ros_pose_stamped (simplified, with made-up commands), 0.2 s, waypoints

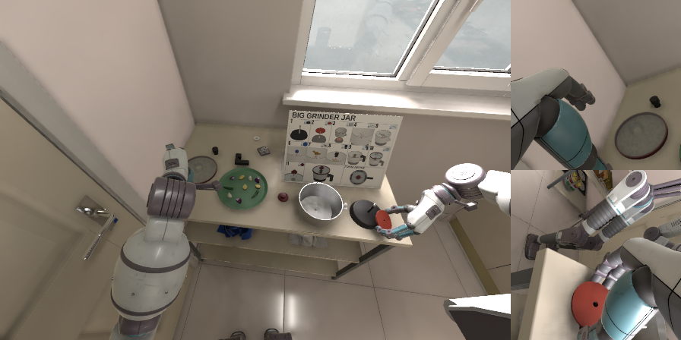R 400 -507 850, 35 38 -86, -75 66 -2, 74, tips 22 11 153, 33 105 155, 9 105 155. L 557 201 1008, 40 14 -91, -85 -30 -43, 119, tips 21 14 152, 30 -130 154, 6 -130 154. Base. Camera 142 -6 1511, 63 -5 -78, -7 -100 0
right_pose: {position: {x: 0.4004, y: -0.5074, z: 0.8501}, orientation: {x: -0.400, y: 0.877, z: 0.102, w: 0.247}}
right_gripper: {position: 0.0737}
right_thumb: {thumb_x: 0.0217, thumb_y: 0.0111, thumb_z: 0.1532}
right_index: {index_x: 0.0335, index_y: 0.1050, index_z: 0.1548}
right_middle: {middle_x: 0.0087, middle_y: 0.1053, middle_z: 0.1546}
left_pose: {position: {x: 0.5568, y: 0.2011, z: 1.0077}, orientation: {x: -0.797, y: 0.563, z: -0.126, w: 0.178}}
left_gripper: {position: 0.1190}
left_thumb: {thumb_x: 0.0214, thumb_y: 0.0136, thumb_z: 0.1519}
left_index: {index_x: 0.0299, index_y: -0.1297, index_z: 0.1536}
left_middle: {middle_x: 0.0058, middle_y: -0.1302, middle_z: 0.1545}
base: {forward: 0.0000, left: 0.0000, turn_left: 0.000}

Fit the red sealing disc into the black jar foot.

right_pose: {position: {x: 0.4004, y: -0.5074, z: 0.8511}, orientation: {x: -0.400, y: 0.877, z: 0.102, w: 0.247}}
right_gripper: {position: 0.0588}
right_thumb: {thumb_x: 0.0217, thumb_y: 0.0138, thumb_z: 0.1532}
right_index: {index_x: 0.0334, index_y: 0.1038, index_z: 0.1548}
right_middle: {middle_x: 0.0087, middle_y: 0.1039, middle_z: 0.1545}
left_thumb: {thumb_x: 0.0214, thumb_y: 0.0135, thumb_z: 0.1519}
left_index: {index_x: 0.0300, index_y: -0.1296, index_z: 0.1536}
left_middle: {middle_x: 0.0058, middle_y: -0.1301, middle_z: 0.1545}
base: {forward: 0.0001, left: -0.0002, turn_left: 0.000}
